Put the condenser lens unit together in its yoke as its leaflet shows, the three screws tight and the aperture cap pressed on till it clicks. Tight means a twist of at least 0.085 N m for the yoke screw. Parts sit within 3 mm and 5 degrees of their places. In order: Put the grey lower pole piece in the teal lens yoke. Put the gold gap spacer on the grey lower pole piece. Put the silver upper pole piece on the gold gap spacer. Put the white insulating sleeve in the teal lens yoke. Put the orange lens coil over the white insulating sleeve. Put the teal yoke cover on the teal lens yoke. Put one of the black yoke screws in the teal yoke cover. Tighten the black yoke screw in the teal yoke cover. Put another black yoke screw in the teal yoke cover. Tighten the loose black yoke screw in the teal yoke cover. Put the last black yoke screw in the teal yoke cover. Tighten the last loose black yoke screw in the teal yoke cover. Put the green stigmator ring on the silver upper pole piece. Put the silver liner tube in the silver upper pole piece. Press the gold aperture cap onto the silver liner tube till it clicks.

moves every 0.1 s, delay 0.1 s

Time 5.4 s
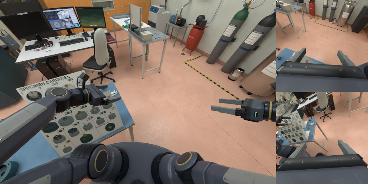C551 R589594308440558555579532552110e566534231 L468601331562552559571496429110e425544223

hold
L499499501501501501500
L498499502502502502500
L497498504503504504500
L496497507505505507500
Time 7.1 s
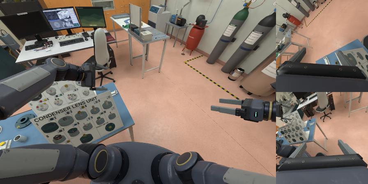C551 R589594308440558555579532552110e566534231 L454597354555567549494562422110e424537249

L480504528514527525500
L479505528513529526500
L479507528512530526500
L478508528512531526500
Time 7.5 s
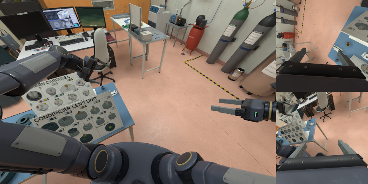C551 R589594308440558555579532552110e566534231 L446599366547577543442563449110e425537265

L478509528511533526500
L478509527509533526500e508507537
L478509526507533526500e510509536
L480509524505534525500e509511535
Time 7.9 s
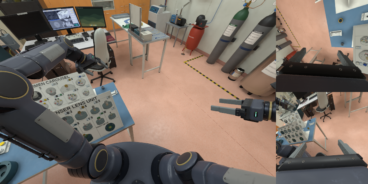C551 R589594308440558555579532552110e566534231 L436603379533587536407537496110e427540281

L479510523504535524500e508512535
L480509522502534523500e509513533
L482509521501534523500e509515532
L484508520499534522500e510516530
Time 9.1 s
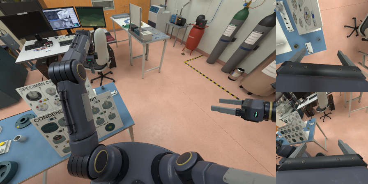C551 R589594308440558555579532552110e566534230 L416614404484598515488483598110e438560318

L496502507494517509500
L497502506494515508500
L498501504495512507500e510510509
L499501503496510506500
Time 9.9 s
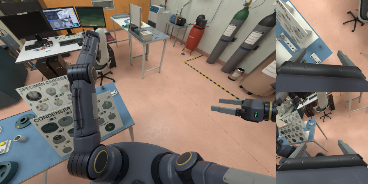C551 R589594308440558555579532552110e566534230 L414616409468594510529500596110e443568325

L499500499500500500500
hold
hold
hold
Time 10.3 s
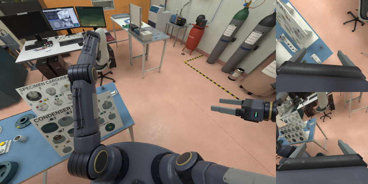C551 R589594308440558555579532552110e566534230 L414616409467594510529500596110e443569326

hold
L500498498
L500498497
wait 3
L500512499500500500460
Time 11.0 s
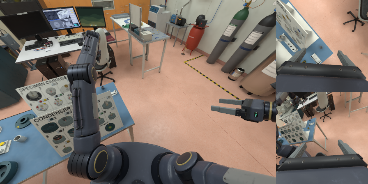C551 R589594308440558555579532552110e566534230 L414616409467594510529500596110e443568325

L500526499500500500460
L500538499500500500460
L500546499500500500460
L500549498500500500461
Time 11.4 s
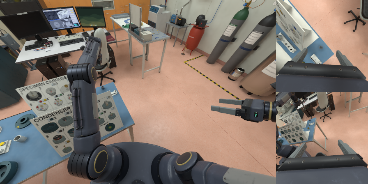C551 R589594308440558555579532552110e566534230 L414626409467594510529500596093e443568325

L500549498
L500548499
L500549499
L500544499
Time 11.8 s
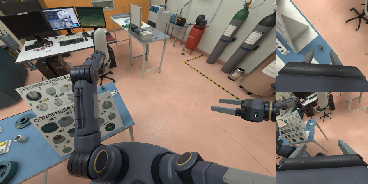C551 R589594308440558555579532552110e566534230 L414648409467594509529501596054e443572328

L500540499
L500533499
L500525499
L499514499
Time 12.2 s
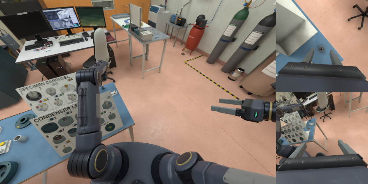C551 R589594308440558555579532552110e566534230 L414666409467594509529501596054e443579332

L499504499
hold
hold
L497505499
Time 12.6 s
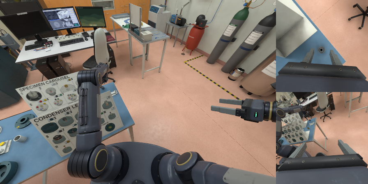C551 R589594308440558555579532552110e566534230 L414670409467594510529500596054e443581333

L495511500501501500500
L496516500
L498516500
L499516499
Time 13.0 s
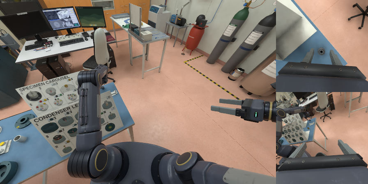C551 R589594308440558555579532552110e566534230 L413674409467594511530500595054e443583334

L500514499
L500508499
hold
hold
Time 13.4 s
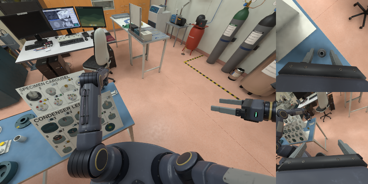C551 R589594308440558555579532552110e566534230 L412681409467594510530500595054e442587335

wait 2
L500499499500500500460
L500499499500500500460
L500499499500500500460
hold
L500499499500500500460
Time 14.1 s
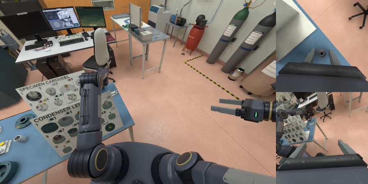C551 R589594308440558555579532552110e566534230 L412681409467594510530500595040e442587335

hold
hold
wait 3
L500487499
L500475498
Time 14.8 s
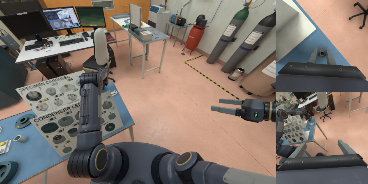C551 R589594308440558555579532552110e566534230 L412681409467594510530500595029e442587335

L500466495
L500462490500499500500
L501457481500497500500e504466482
L501455473500495500500e505461477
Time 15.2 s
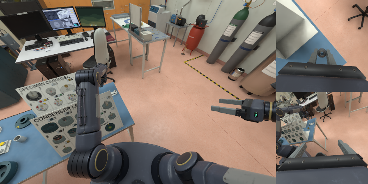C551 R589594308440558555579532552110e566534230 L412668407467594511530500596029e442578331

L501455469500495500500e503461473
L501455467499495500500e501462470
L502456466499495500500e500466469
L501455466500495500500e499468467
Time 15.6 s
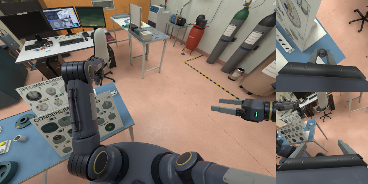C551 R589594308440558555579532552110e566534230 L413648394467594508523499597029e444560319

L501454465500495500500e498470465
L500455465499494500500
L496457464499494500500
L490462462499494500500
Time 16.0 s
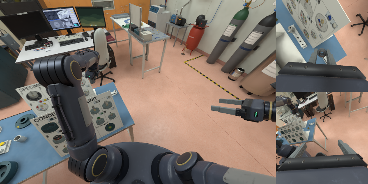C551 R589594308440558555579532552110e566534230 L414629380466594506515499599029e443546303

L482470459500493500500
L473480459500493500500
L465494462499493500500
L459506465499493500500
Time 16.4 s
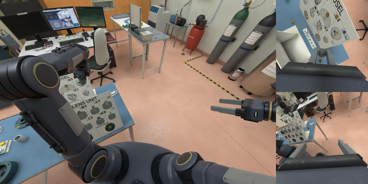C551 R589594308440558555579532552110e566534231 L406616363466594503506499600029e437539287

L457515471500494500500
L457521474500495500500
L457523476500495500500
L457523477500495500500
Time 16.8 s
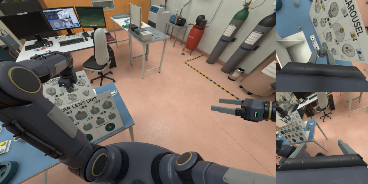C551 R589594308440558555579532552110e566534231 L388622350466594499497500600029e431538281

L458523478500495500500
L457524477500495501500
L457523474500495501500
L459522472501495500500
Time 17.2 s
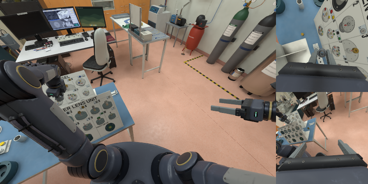C551 R589594308440558555579532552110e566534231 L369633340466594496489500599029e427541285

L460520469501495500500
L461519466500495500500
L465517464500495501500
L467515459500495501500e487508502
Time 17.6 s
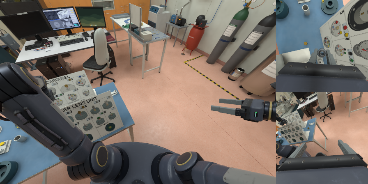C551 R589594308440558555579532552110e566534231 L352643328467594494481500598029e421545288

L470512456500495500500
L472511454500495500500
L475509453500495500500
L478507451500495500500
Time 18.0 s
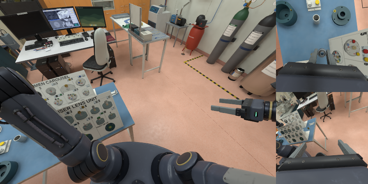C551 R589594308440558555579532552110e566534231 L338649309467594491474500596029e414548288

L478506450500495500500
L478505450500495501500
L479506450500496501500
L479506450500496500500
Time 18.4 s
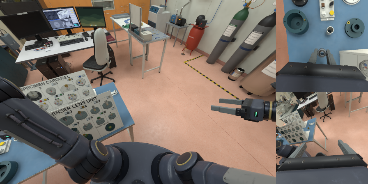C551 R589594308440558555579532552110e566534231 L328653288468594489466500594029e408550283

L478506449500495500500
L478506450500495500500
L479506449500495500500
L480506452500495501500
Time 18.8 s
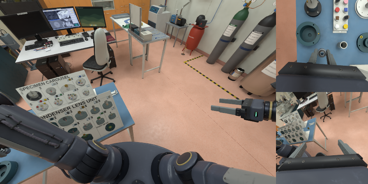C551 R589594308440558555579532552110e566534231 L318656266469594487460500592029e399555277

L480512454500496501500
L484519463500497500500
L491524477500498500500e482517488
L497524491500499501500e488512489
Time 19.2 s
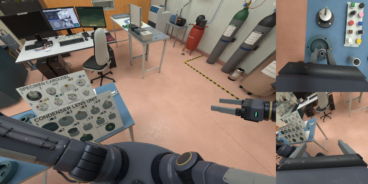C551 R589594308440558555579532552110e567534231 L309662247470594485454500589029e390563271

L500514498e494506494
L502504500e498502498
hold
hold
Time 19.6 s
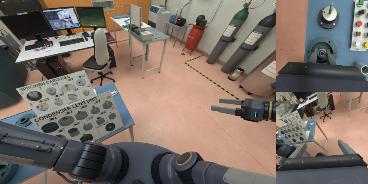C551 R589594308440558555579532552110e567534231 L308669244470594485453500589029e386566268

hold
hold
hold
L501498501
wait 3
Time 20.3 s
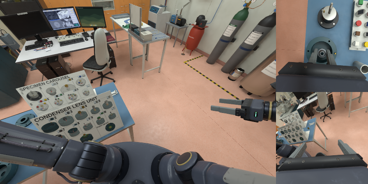C551 R589594308440558555579532552110e567534231 L309669245470594485453500589029e387566268

L501500500
L501503500
L501504499
L501504499
L501504500
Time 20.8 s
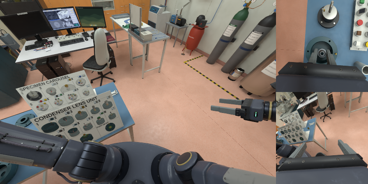C551 R589594308440558555579532552110e567534231 L309671244470594485453500589029e386567268

L501505500
L501504499
L501504499
L501504500
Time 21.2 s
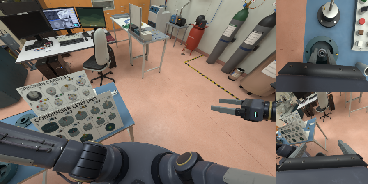C551 R589594308440558555579532552110e567534231 L309673244470594485453500589029e385568268

L501505500
L501504500e498502496
L501504499e498502495
L501504499e498502496
